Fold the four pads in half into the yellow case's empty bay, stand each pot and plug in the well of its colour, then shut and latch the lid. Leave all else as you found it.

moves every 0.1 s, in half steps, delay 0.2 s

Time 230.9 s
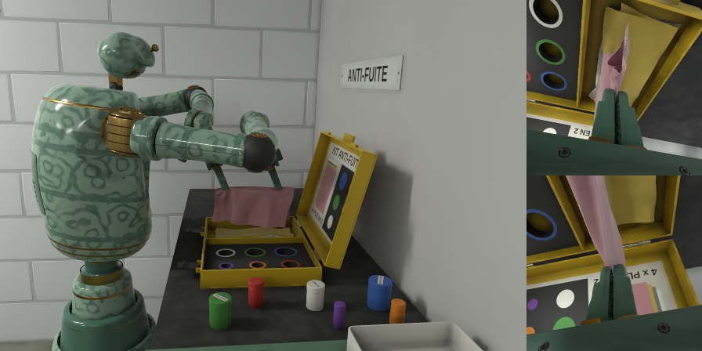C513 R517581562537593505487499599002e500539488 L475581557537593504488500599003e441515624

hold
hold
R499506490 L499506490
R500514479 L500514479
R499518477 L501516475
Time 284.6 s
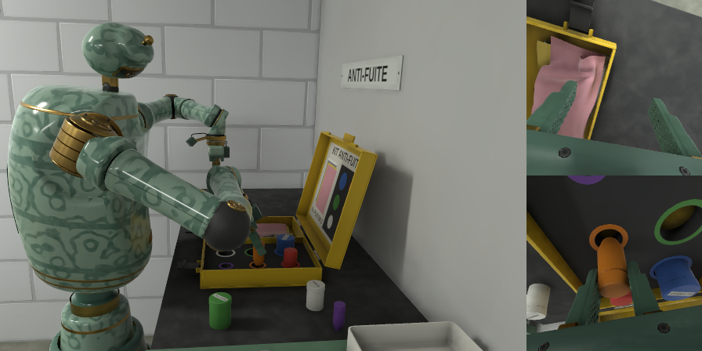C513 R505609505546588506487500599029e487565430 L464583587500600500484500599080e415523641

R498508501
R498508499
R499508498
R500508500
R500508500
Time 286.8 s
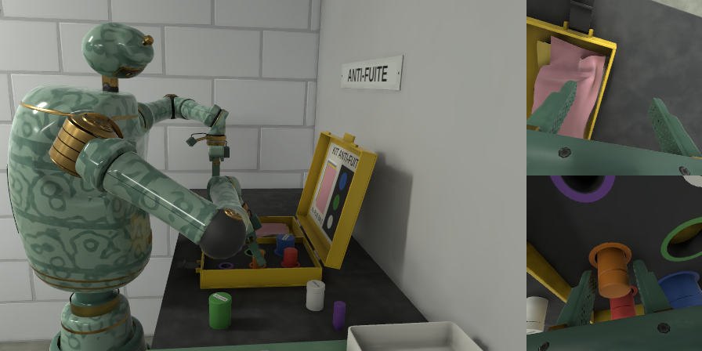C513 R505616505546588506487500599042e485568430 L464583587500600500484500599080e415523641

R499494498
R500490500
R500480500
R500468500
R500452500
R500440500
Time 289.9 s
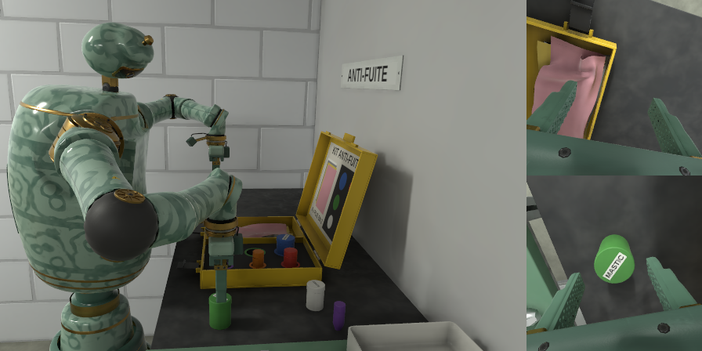C513 R483607447500600500488500599070e457547379 L463583587500600500484500599080e415523641

R500514500
R500526500
R500530500501500502500
R500530500
R500530500
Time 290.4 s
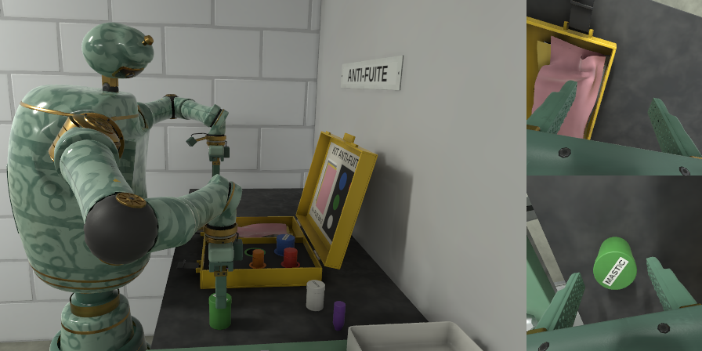C513 R483611447500600500488500599070e457548380 L464583587500600500484500599080e415523641

R498528501
R500516500
hold
hold
R498500501500500500496
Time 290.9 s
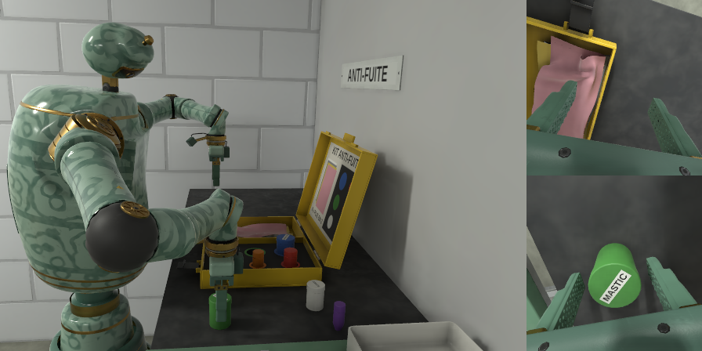C513 R483617447500600500488500599070e457551380 L464583587500600500484500599080e415523641

hold
R500500500500500500496
R500498500500500500496
hold
R500498500500500500496
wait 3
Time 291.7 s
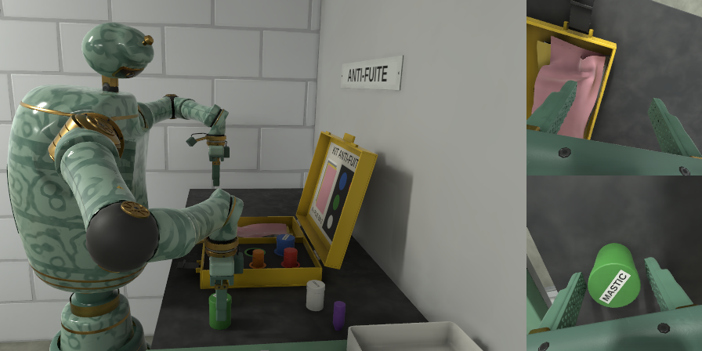C513 R483617447499600500488500599066e457551381 L464583587500600500484500599080e415523641

R498500499500500500496
hold
R500500500500500500496
hold
R500500500500500500496
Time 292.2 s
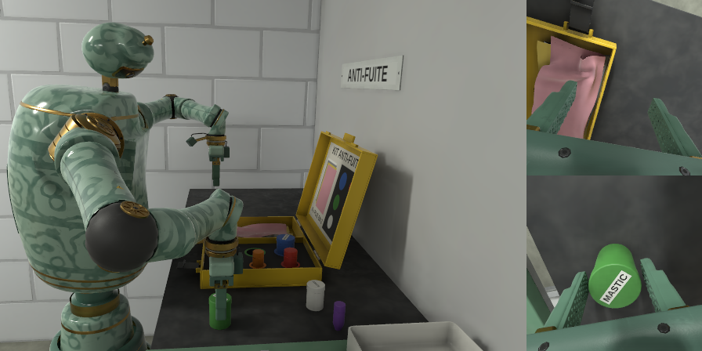C513 R483618447499600500488500599054e457551380 L463583587500600500484500599080e415523641

hold
R498498501500500500496
hold
R500500500499500498496
hold
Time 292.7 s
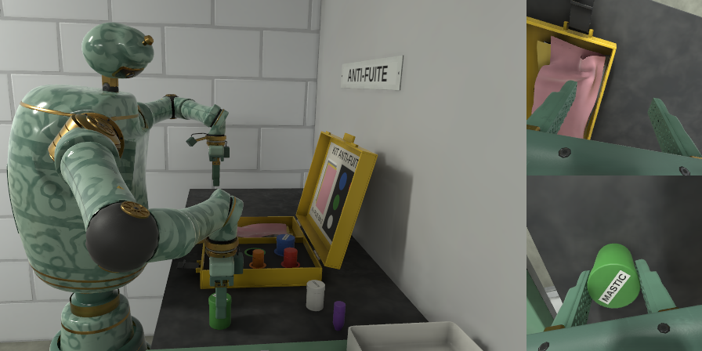C513 R483618447499600500488500599047e457551381 L464583587500600500484500599080e415523641

R500498500500500500496
R499498498500500500505
hold
R498498501
hold
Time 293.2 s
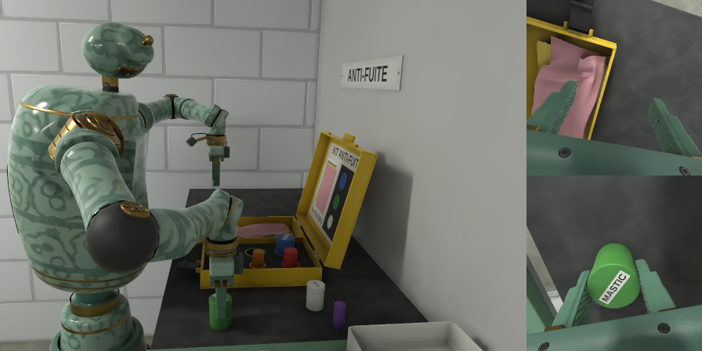C513 R483618447500600500488500599047e457551380 L464583587500600500484500599080e415523641

hold
R501476502
R502454506
R502446512
R503448522
R507452537
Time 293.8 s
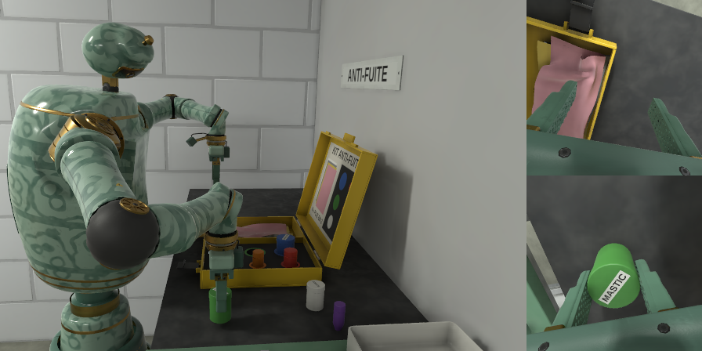C513 R483611448500600500488500599047e459548381 L463583587500600500484500599080e415523641

R509454550
R509464558
R509474564
R510482568500498500500e558510560
R508486573
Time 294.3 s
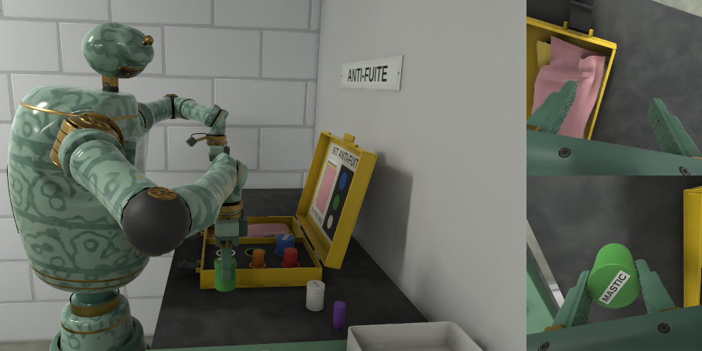C513 R485600458500600500488500599047e469548388 L464583587500600500484500599080e415523641

R508488581
R509488585
R511490589
R511492591e542502588
R512496588e533506586
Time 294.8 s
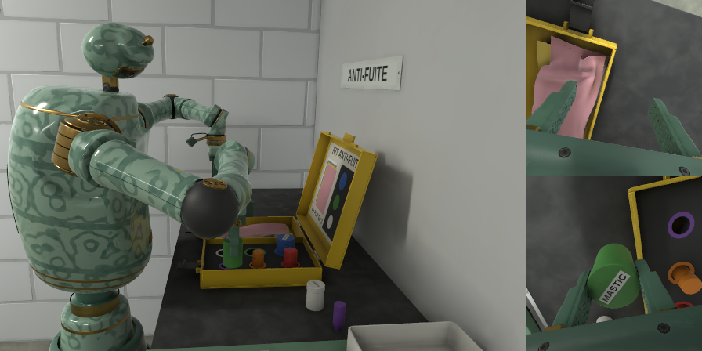C513 R487597479499600499487501599047e485548408 L464583587500600500484500599080e415523641

R516498585e525504582
R520500586e520502584
R524502585e515504583
R525506582e508508579
R525508576e502512575
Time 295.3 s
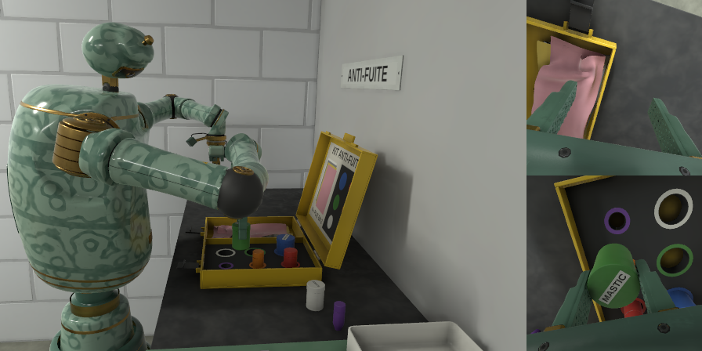C513 R491596503499600499487501599047e493548432 L464583587500600500484500599080e415523641

R524510564
R519514549
R514522533
R510532520
R508546512
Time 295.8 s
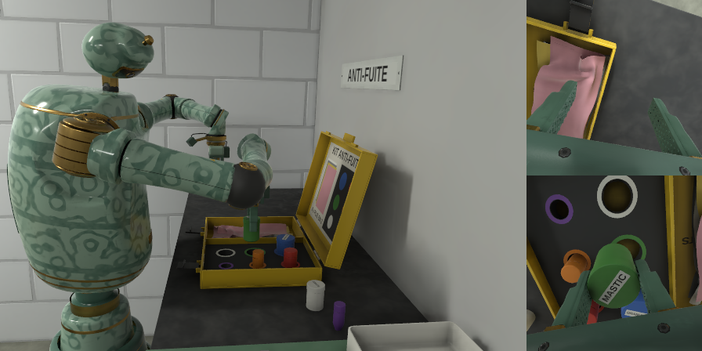C513 R498599523499600499487501599047e493552453 L464583587500600500484500599080e415523641

R506554506
R502536501
hold
hold
hold
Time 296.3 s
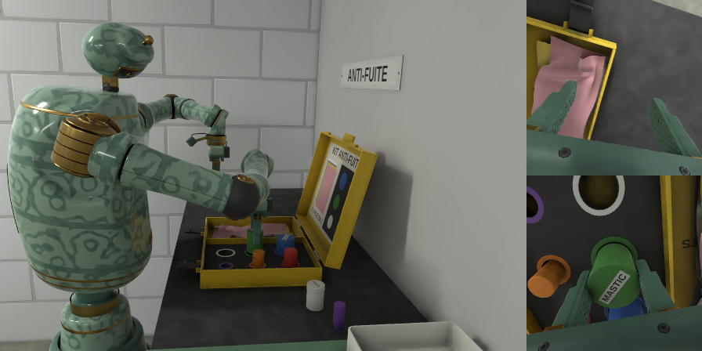C513 R499610526499600500487500599047e491558455 L464583587500600500484500599080e415523641

hold
R502500499
R502502499
R500504500
R500506500
R498506501
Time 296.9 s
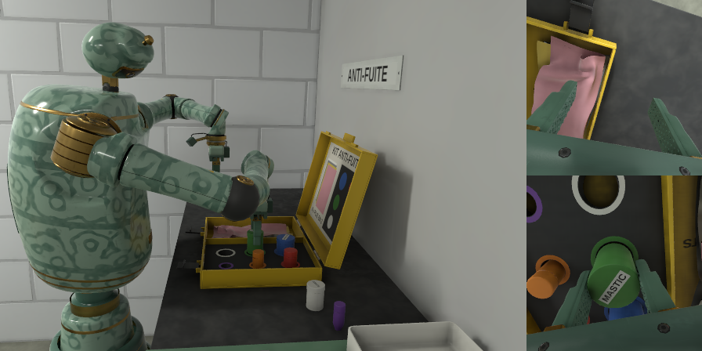C513 R500610526499600500487500599047e491559455 L464583587500600500484500599080e415523641

R498506499
R499506498
R500508500
R498508501
R498506501
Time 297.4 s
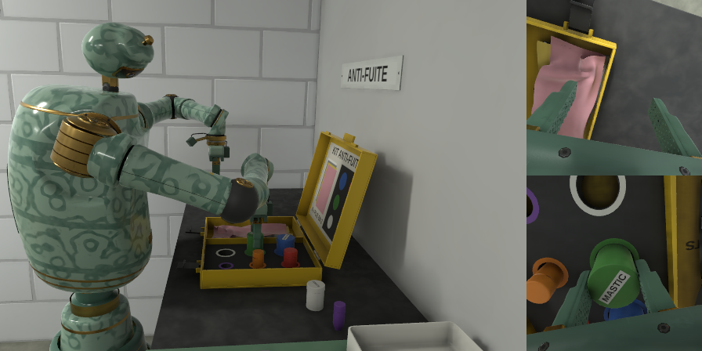C513 R500612526499600500487500599047e490560455 L464583587500600500484500599080e415523641

R499506498e496512501
R499506498
R500506500
R500506500
R498508501
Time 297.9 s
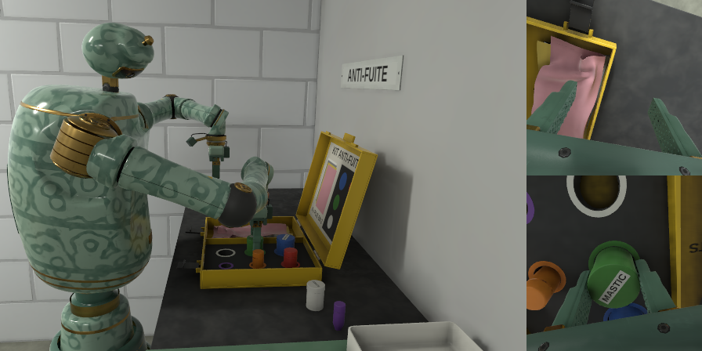C513 R500615526499600500487500599047e489562455 L464583587500600500484500599080e415523641

R498508499
R500498500
R498498499
hold
hold
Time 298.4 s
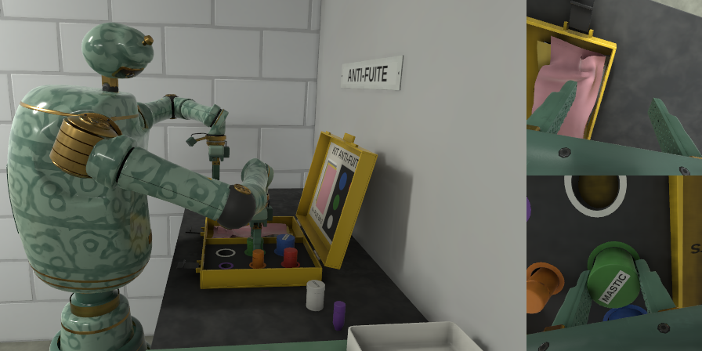C513 R500616526499600500487500599047e489563455 L463583587500600500484500599080e415523641

R500498500
hold
R500500500500500500513
hold
hold
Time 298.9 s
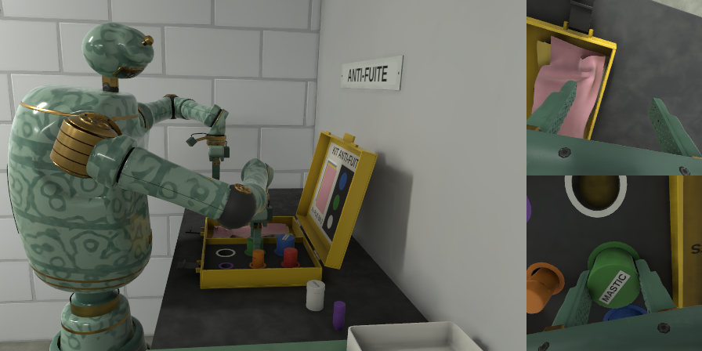C513 R500616526499600500487500599047e489563455 L464583587500600500484500599080e415523641

hold
R498498501
R498494501
R500488500
R499478498
R499466498
